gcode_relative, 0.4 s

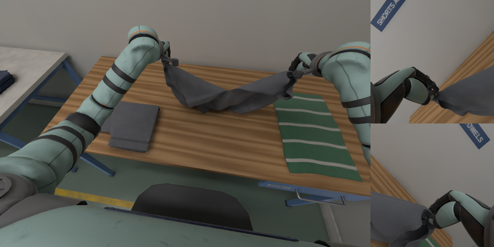R 578 -308 1117, 29 0 -96, 96 -1 29, 0, tips 13 36 103, 16 49 105, 4 48 105. L 585 155 1118, 29 0 -96, -96 1 -29, 0, tips 9 -39 101, 18 -45 104, 2 -48 105. Base. Head 8 55. Camera 80 9 1475, 54 8 -84, 14 -99 -1

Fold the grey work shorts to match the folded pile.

T1 G91 G1 X26.0 Y-11.4 Z42.0 A0.2 B-5.8 C-0.4 S0.0
T2 G91 G1 X26.0 Y4.6 Z41.6 A-0.3 B-6.4 C0.0 S0.0
